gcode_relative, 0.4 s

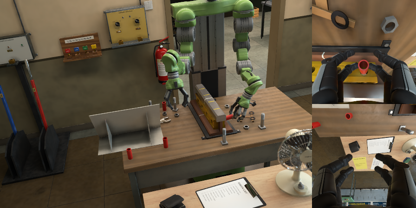R 596 -398 324, 31 0 -95, 0 100 0, 54, tips 18 -35 147, 18 35 147, -18 35 147, -18 -35 147. L 435 -4 68, -2 -50 -87, 100 -2 -1, 43, tips 19 30 146, 18 -30 147, -18 -19 145, -18 18 144. Base. Camera 1937 -650 1099, -87 9 -48, 16 98 -12

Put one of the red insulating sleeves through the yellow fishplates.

T1 G91 G1 X0.0 Y0.0 Z0.0 A0.0 B0.0 C0.0 S54.2
T2 G91 G1 X0.2 Y-6.6 Z0.2 A-0.4 B0.1 C0.0 S43.5
